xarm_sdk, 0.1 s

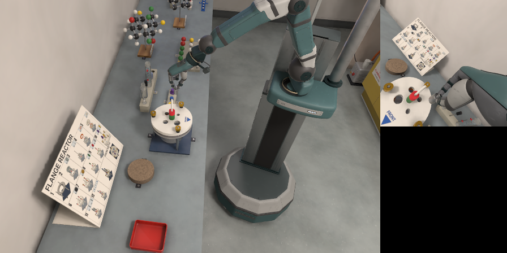R 327 -499 313, 2 -6 -100, 45 -89 6, 0, tips 15 36 124, 17 54 125, 6 45 63. Base. Camera 1262 -127 1173, -64 -20 -74, -35 93 5
arm.set_servo_cartesian([327.5, -499.1, 312.8, 176.5, 0.3, 27.1])
arm.set_gripper_position(0)
arm.move_thumb(14.8, 36.2, 124.1)
arm.move_index(16.8, 53.8, 125.2)
arm.move_middle(6.3, 44.9, 63.4)
base.move(0.0, 0.0, 0.0)

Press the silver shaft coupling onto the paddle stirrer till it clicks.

arm.set_servo_cartesian([363.7, -497.8, 322.8, 176.5, 0.3, 30.1])
arm.set_gripper_position(5)
arm.move_thumb(16.0, 46.2, 121.1)
arm.move_index(17.4, 44.8, 121.5)
arm.move_middle(6.3, 44.9, 63.2)
base.move(0.2, 0.0, 0.0)
